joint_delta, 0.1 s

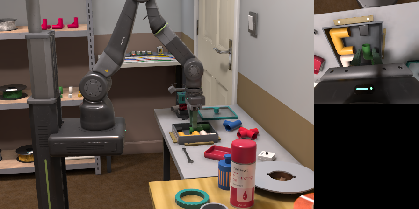R joints 5 34 105 -1 41 -10, 456 -102 45, 0 -1 -100, -11 99 -1, 32. Torso joints 459. Base. Camera 285 -1876 654, 1 96 -28, 100 -2 -2

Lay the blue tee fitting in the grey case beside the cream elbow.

R487483485484523564540 B500500500
